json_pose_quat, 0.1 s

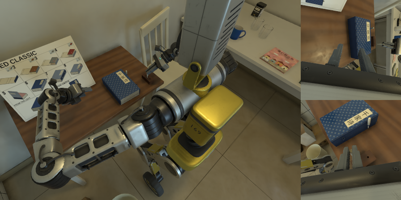R 383 -92 106, 30 70 -64, 92 -40 0, 8. L 441 274 147, 26 -71 -65, -34 -70 63, 40. Base. Camera -126 401 821, 40 -42 -82, -66 -75 6
{"right": {"position": [0.383, -0.092, 0.106], "rotation": [0.232, -0.758, -0.497, -0.353], "gripper": 0.008}, "left": {"position": [0.441, 0.274, 0.147], "rotation": [0.371, 0.902, -0.110, 0.192], "gripper": 0.040}, "base": [0.000, 0.000, 0.000]}

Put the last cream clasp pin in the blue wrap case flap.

{"right": {"position": [0.386, -0.044, 0.119], "gripper": 0.000}, "left": {"position": [0.441, 0.274, 0.146]}}
